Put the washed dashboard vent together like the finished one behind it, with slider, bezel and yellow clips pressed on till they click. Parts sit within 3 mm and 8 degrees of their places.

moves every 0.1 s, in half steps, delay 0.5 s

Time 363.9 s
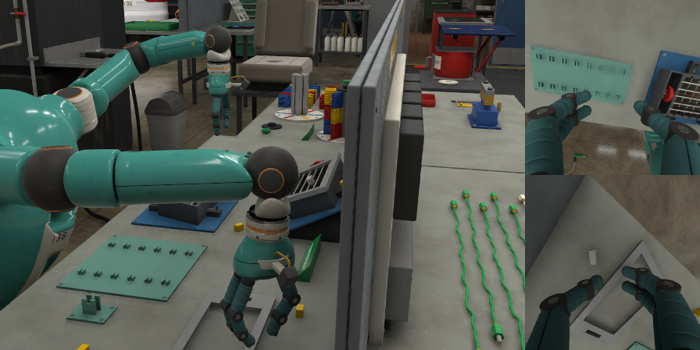C519 R499621437494600497411493454026t500478645i512521647m488520647e429568449 L470602657500600500490500401060t500539645i512462647m488462647e409560695

hold
hold
R502500500
R514500498
R526502499
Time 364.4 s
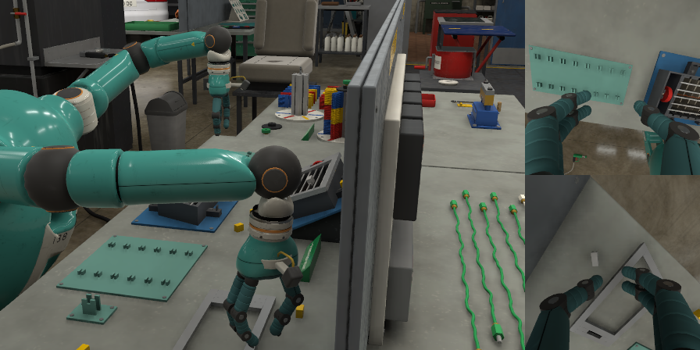C519 R499621438494600497412493454026t500478645i512521647m488520647e429568449 L470602658500600500490500401060t500539645i512462647m488462647e409560695

R532510499
R528522497
R518530498
R508530498
R502516500
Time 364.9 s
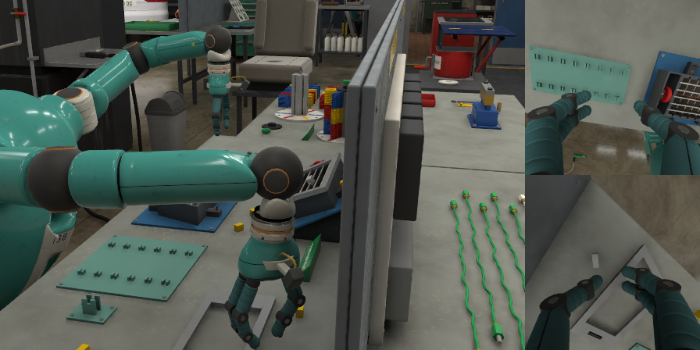C519 R502621437494600497411493454026t500478645i512521647m488520647e432568452 L470602657500600500490500401060t500539645i512462647m488462647e409560695

hold
R500500500
hold
hold
R506508498
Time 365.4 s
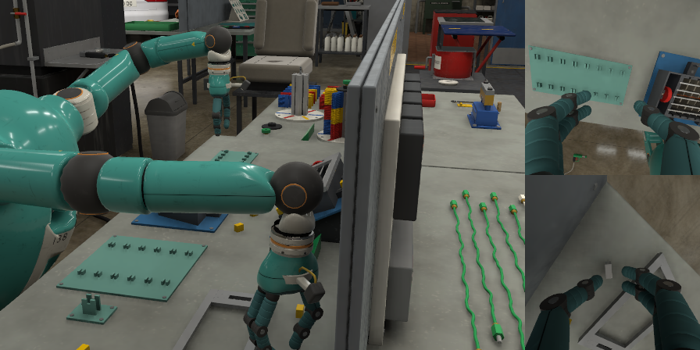C519 R506627437494600497411493454026t500478645i512521647m488520647e438573458 L470602657500600500490500401060t500539645i512462647m488462647e409560695

R508516498502500500500
R506512500
hold
R500500500
hold
hold
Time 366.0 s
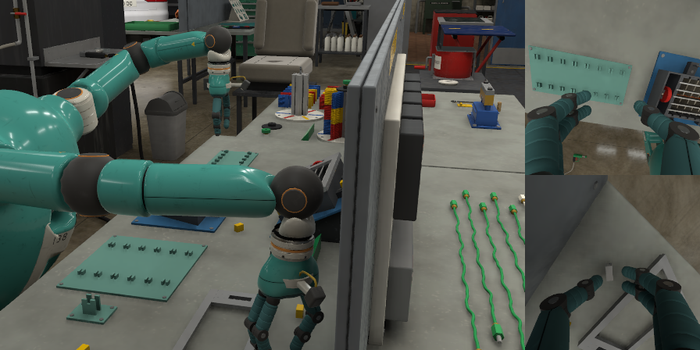C519 R507628437494600497412493454026t500478645i512521647m488520647e439574460 L470602657500600500490500401060t500539645i512462647m488462647e409560695

hold
R500508500t500504500i500494499m500495500
R500516500
R500516500t500504500i500494499m500495500
R500510500t500504500i500495500m500495500
Rt500504500i500495500m500495500
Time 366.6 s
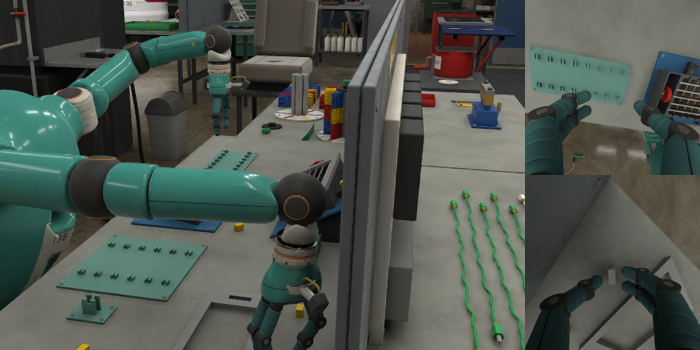C519 R507629437494600498412493454026t500478645i512521647m488520647e440575460 L470602657500600500490500401060t500539645i512462647m488462647e409560695

Rt500504500i500496500m500495500
Rt500504500i500495500m500495500
Rt500504500i500495500m500495500
Rt500504498i500497498m500496498
R500498500t500516492i500488494m500488494
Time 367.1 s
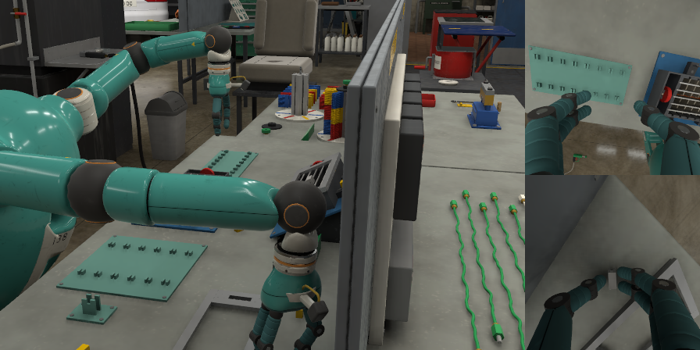C519 R507632437494600498412493454012t500484645i512513647m488514647e439576459 L470602657500600500490500401060t500539645i512462647m488462647e409560695

R502488500t500526485i500480489m500480489
R500470502500502502500t500529483i500478489m500477488
R493444522500504502500i500478489
R487426544500508500500t500527484
R478442567500510500500
R472470585500512500500
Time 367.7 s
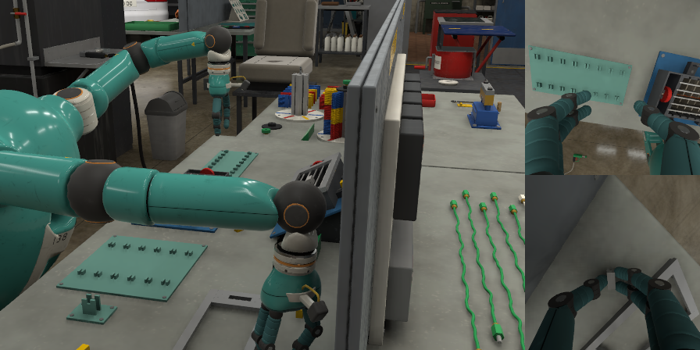C519 R507632437494600498411493454006t500487645i512510646m488510646e440575460 L470602657500600500490500401060t500539645i512462647m488462647e409560695

R468486597500512500500
R463494613500514500500
R461498625502516500500
R461502629502516502500e494484502
R461502629502516502500
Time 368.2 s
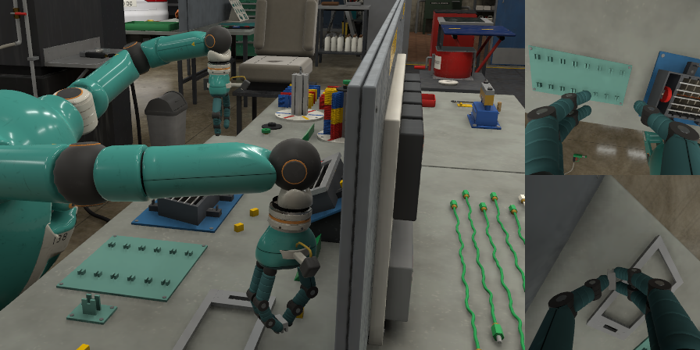C519 R504618448493600498409493460004t500488644i512510646m488509646e433566453 L470602657500600500490500401060t500539645i512462647m488462647e409560695

R461502629500516502500
R461500629500516500500
R461500629502516500500
R461500627502516500500
R461500627500516500500e533486551
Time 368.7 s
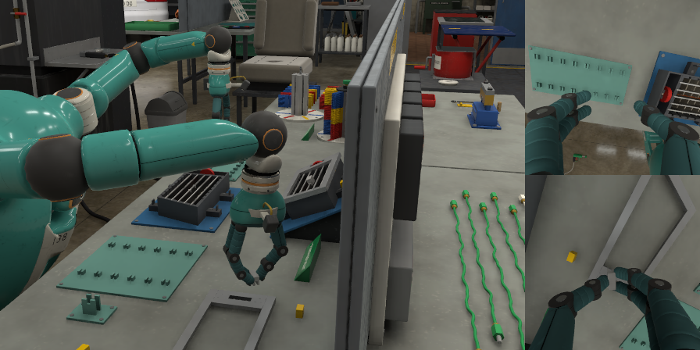C519 R494617480493600498404493473004t500488644i512510646m488509646e430562451 L470602657500600500490500401060t500539645i512462647m488462647e409560695

R461500627500516500500e536482563
R461502627500516500500e538488571
R461502627500516500500e536490577
R461502627500516500500e534490585
R463498627502516500500e530488593
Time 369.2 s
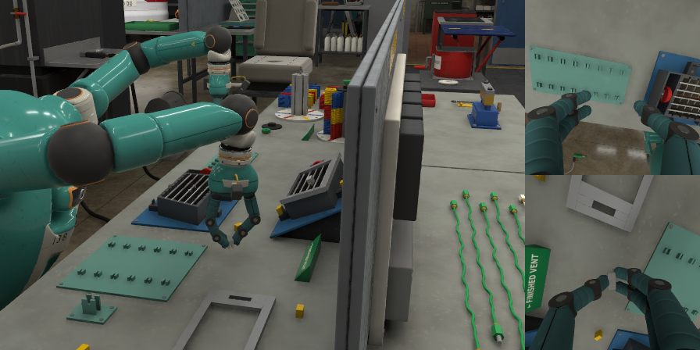C519 R483617515493600499401493487004t500488644i512510646m488509646e437560462 L470602657500600500490500401060t500539645i512462647m488462647e409560695

R463500627502516500500
R463502627500516500500
R463500627500516500500
R463500623500516500500
R465500615502514500500
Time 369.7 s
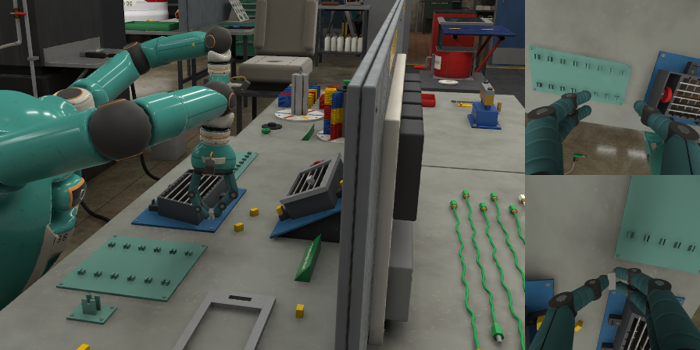C519 R471617551493600500400493502004t500488644i512510646m488509646e447556485 L470602657500600500490500401060t500539645i512462647m488462647e409560695

R472502593502514498500
R483504556500512498500
R491506526500508500500
R498504510
R500502504502502500500
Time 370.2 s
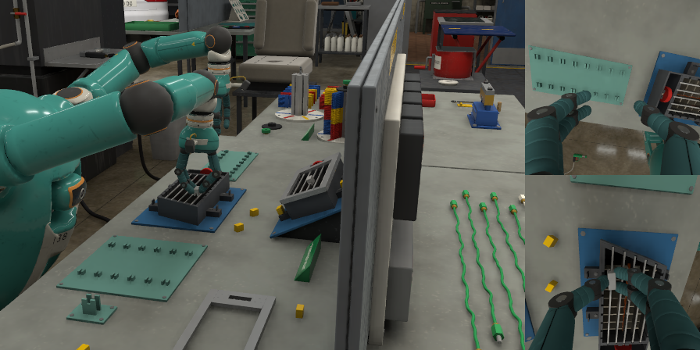C519 R460617585493600500402493517004t500488644i512510646m488509646e449555515 L470602657500600500490500401060t500539645i512462647m488462647e409560695

hold
hold
R502502500502498502500
R504504500502498504500
R504504500502498504500
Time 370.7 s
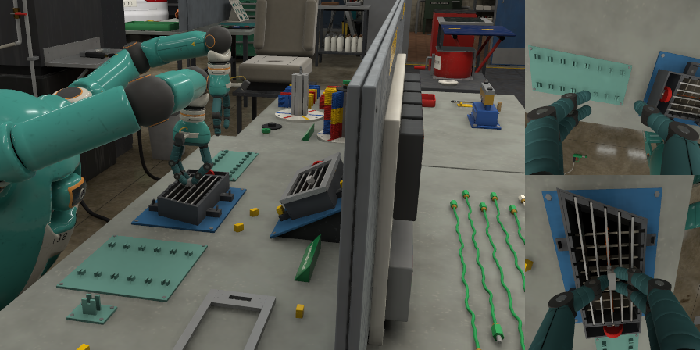C519 R457618597493600501403493524004t500488644i512510646m488509646e447556523 L470602657500600500490500401060t500539645i512462647m488462647e409560695

R502506500
R500508500
R498510500
R500508500
R500504500
